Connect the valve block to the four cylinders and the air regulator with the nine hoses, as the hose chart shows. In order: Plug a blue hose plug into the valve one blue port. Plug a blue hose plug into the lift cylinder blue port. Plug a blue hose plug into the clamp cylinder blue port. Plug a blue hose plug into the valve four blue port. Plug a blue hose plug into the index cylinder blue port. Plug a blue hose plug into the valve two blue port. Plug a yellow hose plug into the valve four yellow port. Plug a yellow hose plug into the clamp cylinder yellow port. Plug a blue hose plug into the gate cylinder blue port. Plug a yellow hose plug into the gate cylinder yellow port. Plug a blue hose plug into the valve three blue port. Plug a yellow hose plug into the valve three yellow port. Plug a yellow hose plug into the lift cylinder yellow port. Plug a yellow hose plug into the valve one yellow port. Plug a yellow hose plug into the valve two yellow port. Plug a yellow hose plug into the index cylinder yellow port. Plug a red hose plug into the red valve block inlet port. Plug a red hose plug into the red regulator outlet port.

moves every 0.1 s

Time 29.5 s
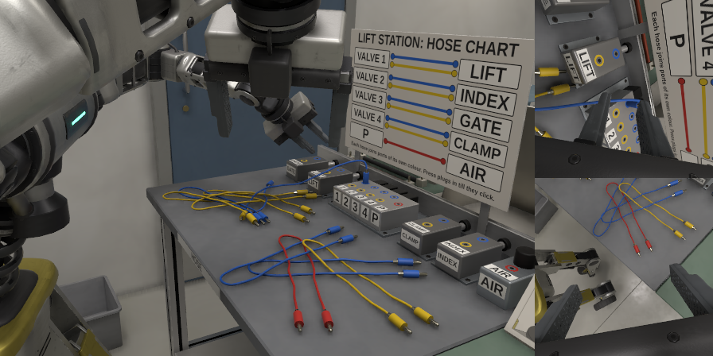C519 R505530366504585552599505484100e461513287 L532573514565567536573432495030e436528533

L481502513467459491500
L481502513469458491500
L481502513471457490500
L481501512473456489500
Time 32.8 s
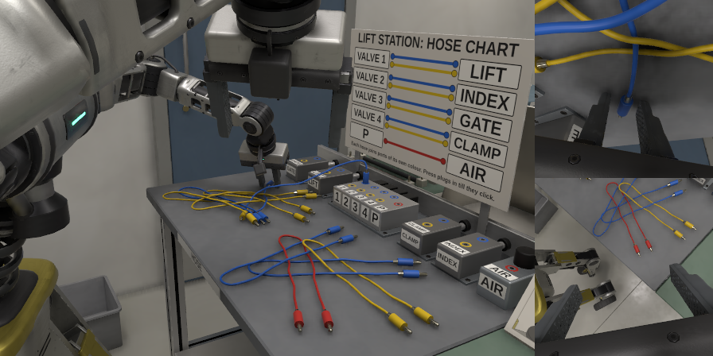C519 R505530366504585552599505484100e461513287 L504606536514588545405500531030e431537534

hold
L500499500499501500470
hold
hold
hold
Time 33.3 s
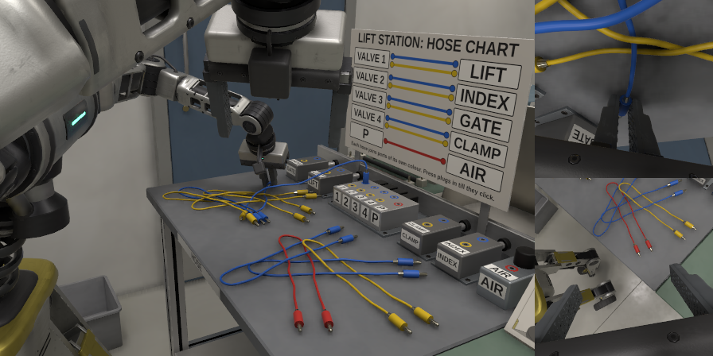C519 R505530366504585552599505484100e461513287 L504605536515588544405500532012e431537534

hold
hold
L500492500
L500483500
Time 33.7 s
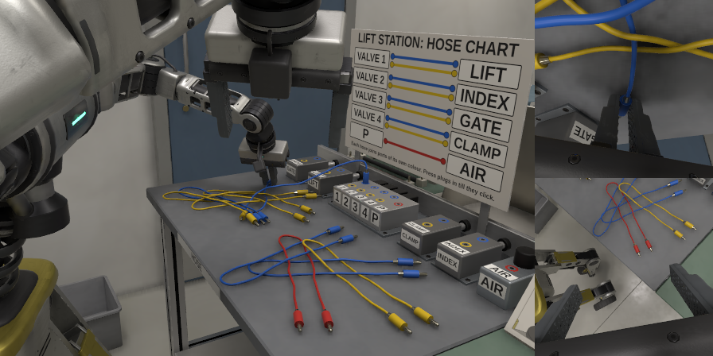C519 R505530366504585552599505484100e461513287 L505603536515588544405500531012e431536535

L500471500
L500464500
L501460500501503501500e495490500
L501462500502507502500e495490500
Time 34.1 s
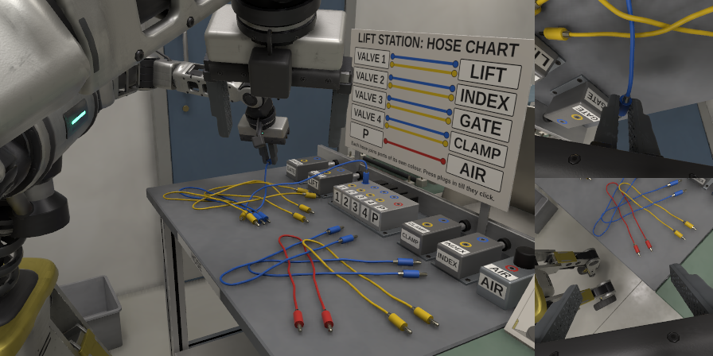C519 R505530366504585552599505484100e461512287 L505588536516588545406499535012e428533535

L504473500503514504500
L507486500505522506500
L512494500508532508500
L515498499510539511500
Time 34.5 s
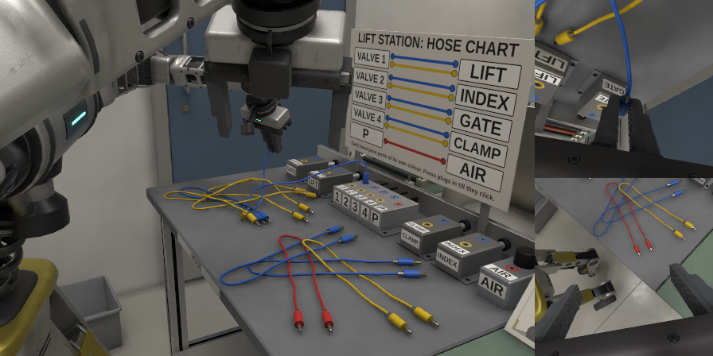C519 R505530366504585552599505484100e461513287 L508582536524586545426486566012e427532535

L517500498513544512500
L520499498516546513500
L521499499518547513500
L522499499520547513500e502497499
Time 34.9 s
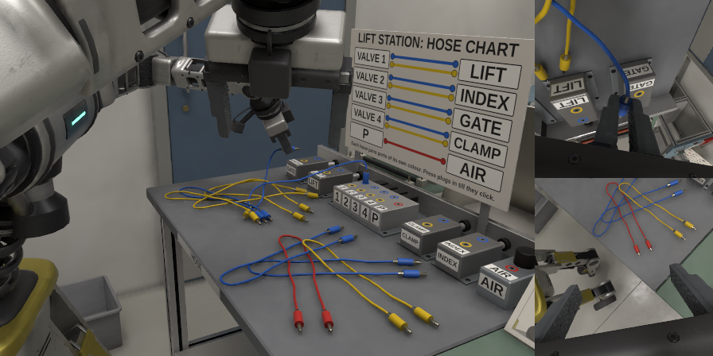C519 R505530366504585552599505484100e461513287 L517582535538581544488457590012e428532535

L522499499522546513500e503496499
L522498498524545513500e504496499
L521498498526544513500
L521498498527544512500
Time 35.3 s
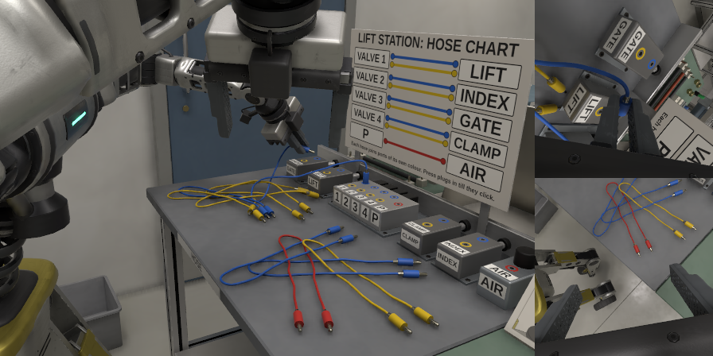C519 R505530366504585552599505484100e461513287 L526581534552574542550434556012e430531535

L521499498529543512500
L521498498531541511500
L521498498533540511500
L521498498534539510500
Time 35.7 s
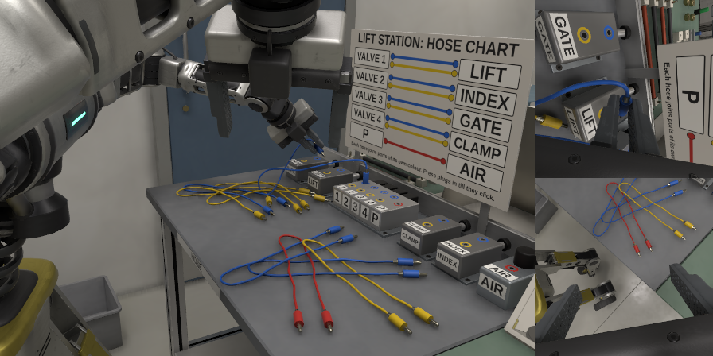C519 R505530366504585552599505484100e461513287 L535581534565565539574435484012e432531534

L521498498535537510500
L521498498536536509500e507496498
L520498499536533508500e510495497
L518497498534529507500e510496497
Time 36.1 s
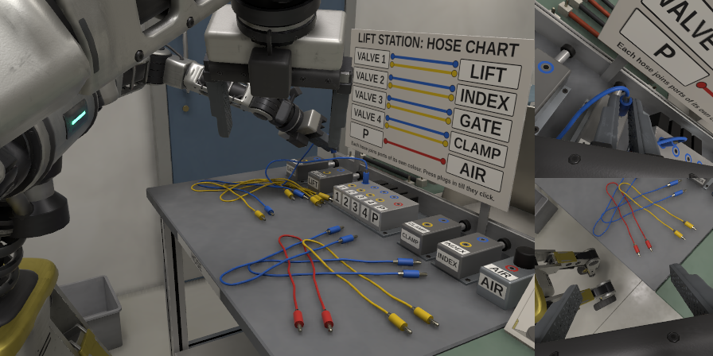C519 R505530366504585552599505484100e461513287 L544580533576555534556470423012e435530533

L515499498529523506500e509496497
L512499498523517504500
L507502499515511502500
L504505500508506501500
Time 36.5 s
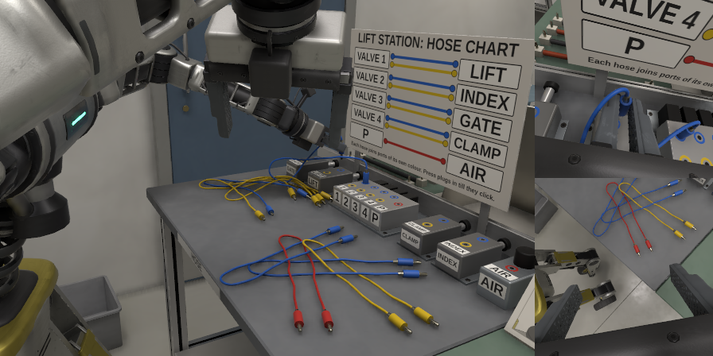C519 R505530366504585552599505484100e461513287 L548580532581549532538498407012e438529532

L502507501504503501500
L501508500
L500508500
L499507500
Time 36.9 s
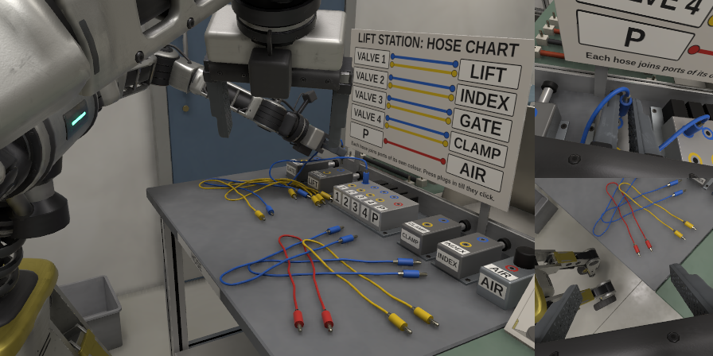C519 R505530366504585552599505484100e461513287 L549583532581549532536501407012e439530532

L499505500
L500504500
hold
hold
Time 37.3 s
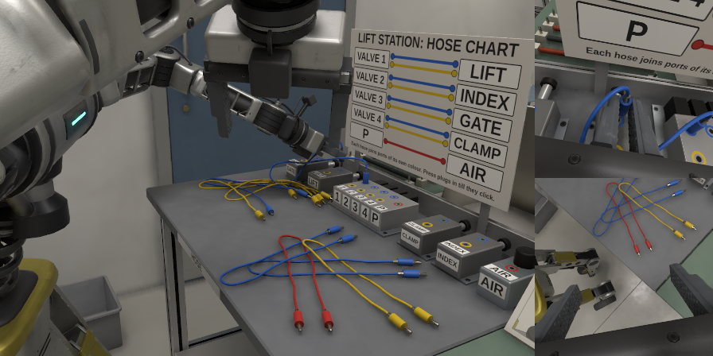C519 R505530366504585552599505484100e461513287 L549585532581549532536500407012e440530532

hold
hold
L500502500
L500504501499499500500
L500505501
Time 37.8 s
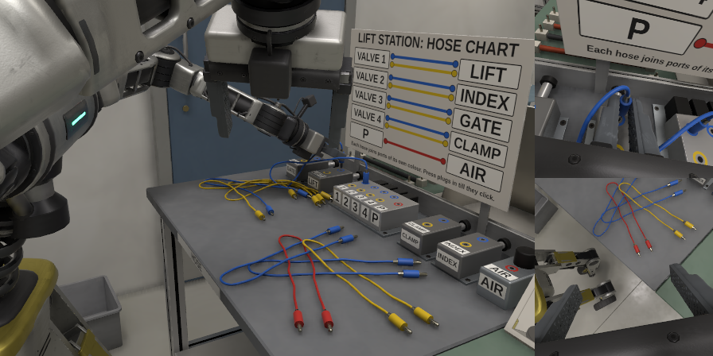C519 R505530366504585552599505484100e461513287 L549586533581549532537500407012e440531532

L500505501
L500505500
L500506500
L500506499
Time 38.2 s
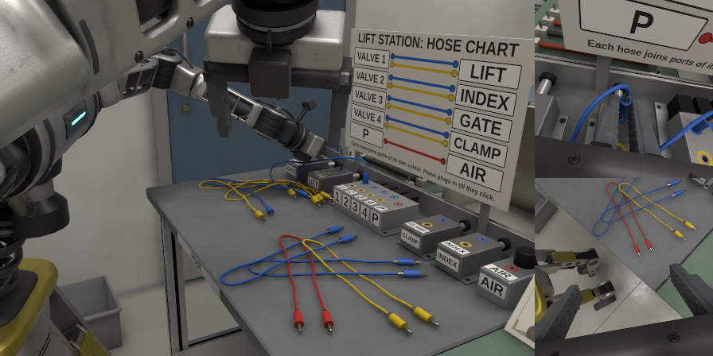C519 R505530366504585552599505484100e461513287 L549588533581549532537500407012e440532532

L500507500
L501509500500501501500
L501509500
L500510500499500502500
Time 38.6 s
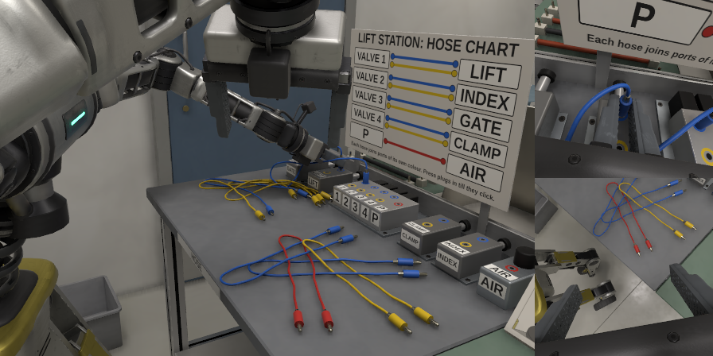C519 R505530366504585552599505484100e461513287 L549589533581549532537500407012e441532532

L500510500
L500511500499500502500
L499513500
L499515500499500503500
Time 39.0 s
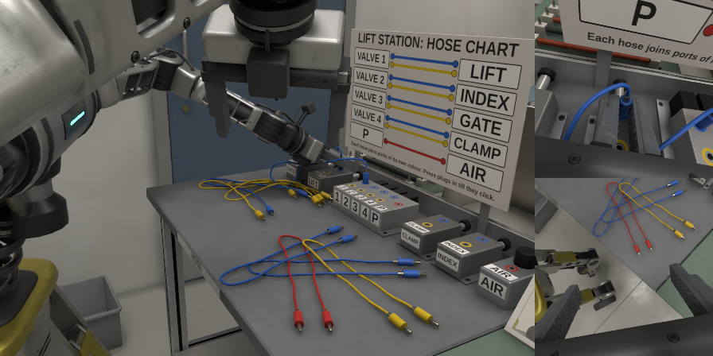C519 R505530366504585552599505484100e461513287 L549590533581549532537500407012e441533532

L499517500
L499519499498501504500
L498517499498501504500
L498520499
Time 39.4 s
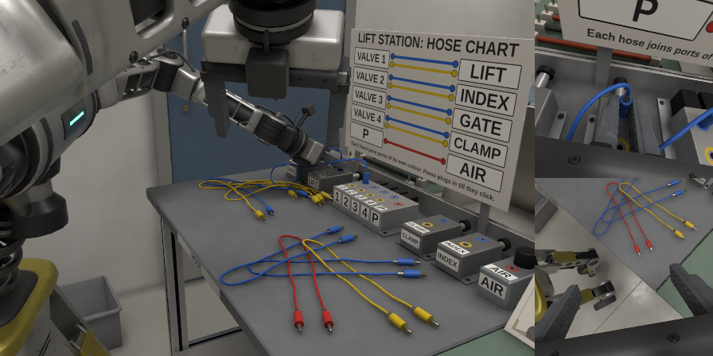C519 R505530366504585552599505484100e461513287 L549591533581549532537500407012e442533531

L497522499498500505500
L502502501500500500500
hold
hold
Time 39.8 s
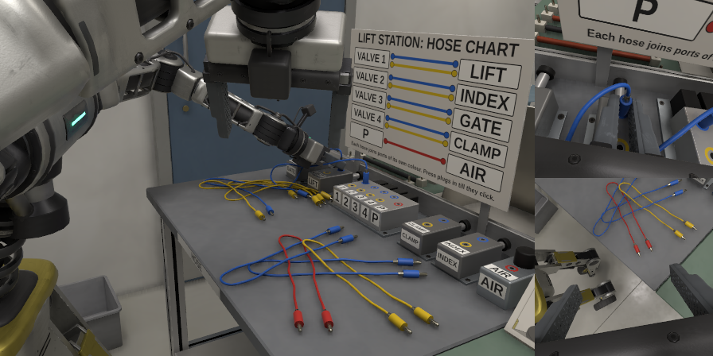C519 R505530366504585552599505484100e461513287 L549591533581549532537500407012e441533532

hold
hold
hold
hold
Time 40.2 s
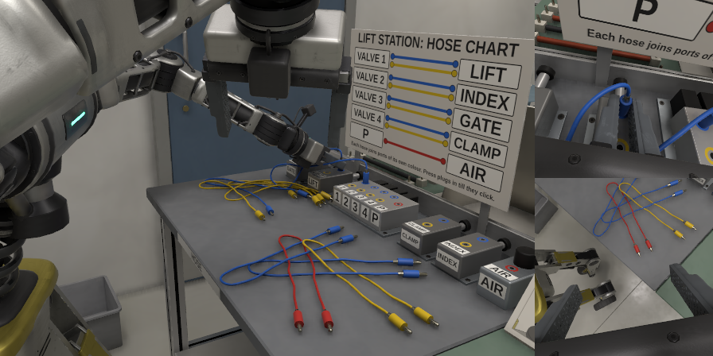C519 R505530366504585552599505484100e461513287 L549591533581549532537500407012e441533531

L501501500
hold
hold
hold
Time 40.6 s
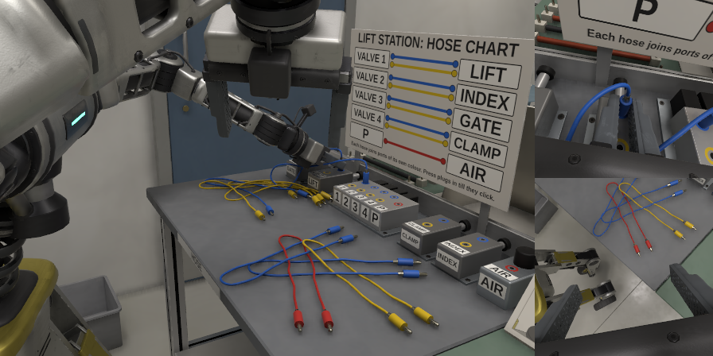C519 R505530366504585552599505484100e461513287 L549591533581549532537500407012e441533532

L500500500
hold
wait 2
L500500500500500500510
L500500500500500500509
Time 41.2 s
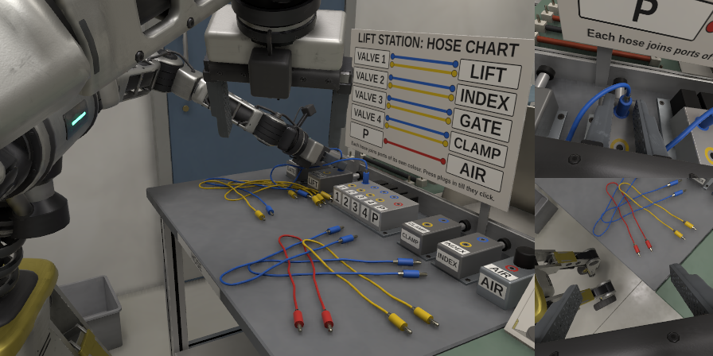C519 R505530366504585552599505484100e461513287 L549591533581549532537500407022e441533532

hold
L497499499
L493496498
L486489495
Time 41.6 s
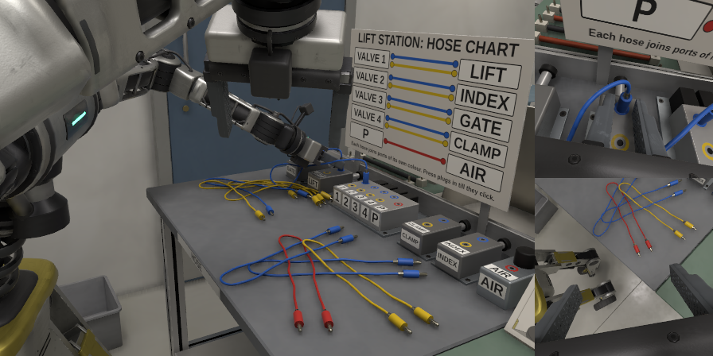C519 R505530366504585552599505484100e461513287 L547590532581549532537500407021e440533532

L479480492
L476472490
L477466490
L483469492498499500500
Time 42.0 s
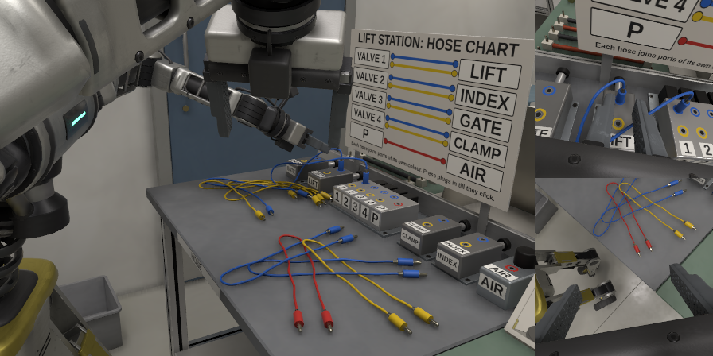C519 R505530366504585552599505484100e461513287 L537577528581549532537500407021e429531535

L490477493495497500500
L496487490488493498500
L499495485481488496509
L500500479473481495500
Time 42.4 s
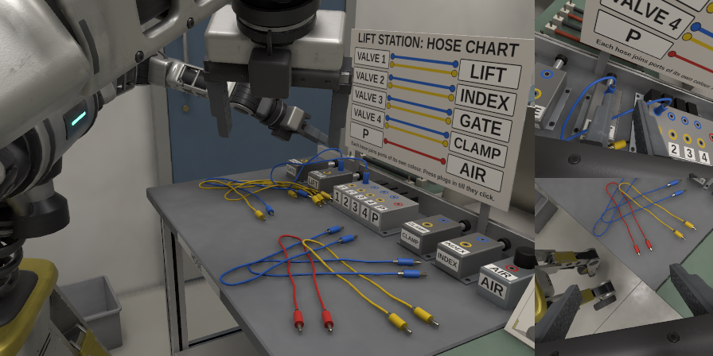C519 R505530366504585552599505484100e461513287 L535573523579553532549479416030e427531535

L500501473466476494500
L499502469462472492500e521493495
L499502468460469492500
L499502468461467492500
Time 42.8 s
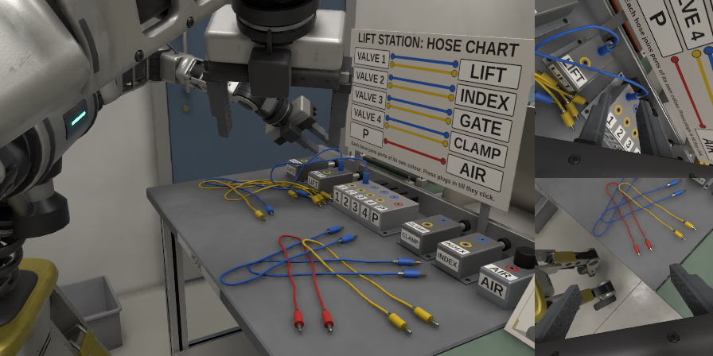C519 R505530366504585552599505484100e461513287 L535573510571563532570437467030e435528533

L499503467462465492500
L499502467463463492500
L499501467463463492500
L499501468465462492500e526497487
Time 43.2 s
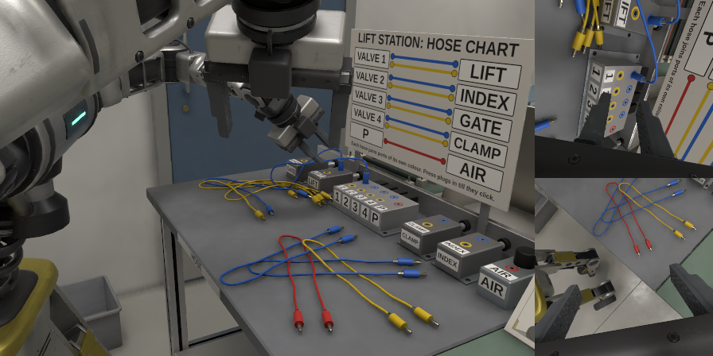C519 R505530366504585552599505484100e461513287 L534574495562572531559431542030e447528529

L499502468466460493500
L500501467468459493500
L499502467469458493500
L498502467471458493500
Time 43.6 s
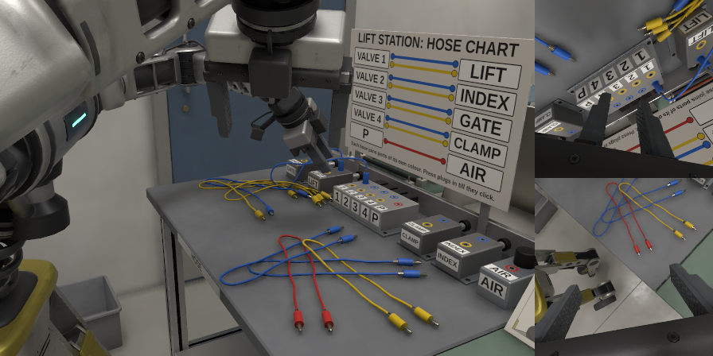C519 R505530366504585552599505484100e461513287 L534575481551581530511460591030e459529522

L499501468473457493500
L499501470476459494500e522504482
L499502474479464495500e519502482
L499509480485472496500
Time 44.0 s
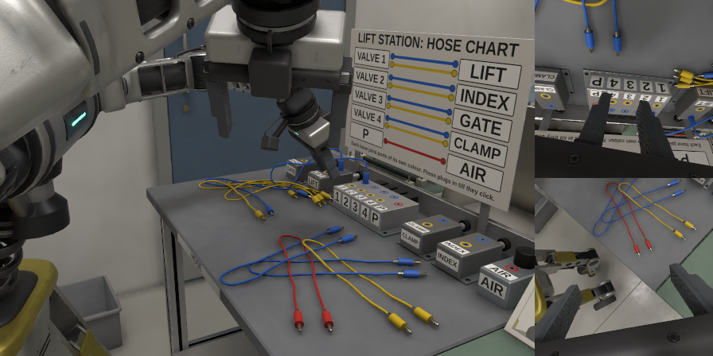C519 R505530366504585552599505484100e461513287 L533576469542587528456492589030e468531514

L499520487490480497500
L500530493494489498500
L500537497497495499500
L500535499
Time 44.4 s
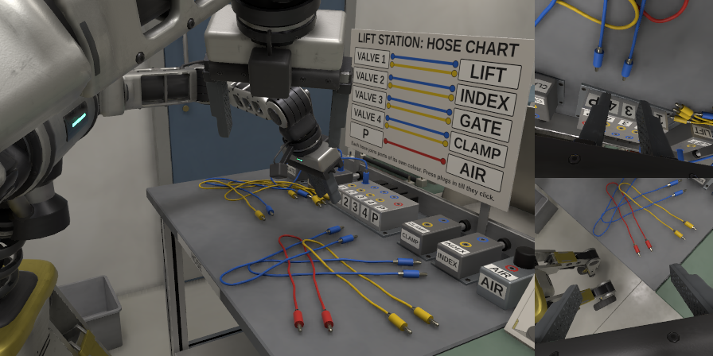C519 R505530366504585552599505484100e461513287 L533589466539588527442500582030e471538511

L500528499
L499517500
hold
L500501500
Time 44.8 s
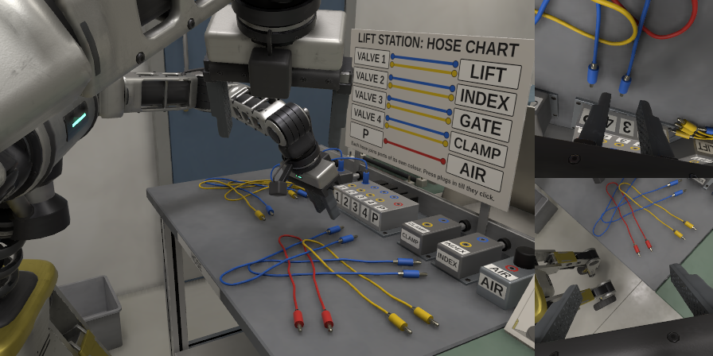C519 R505530366504585552599505484100e461513287 L533595466539588527443500582030e471542511

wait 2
L501500501
L502501502
L504506503
L506513503
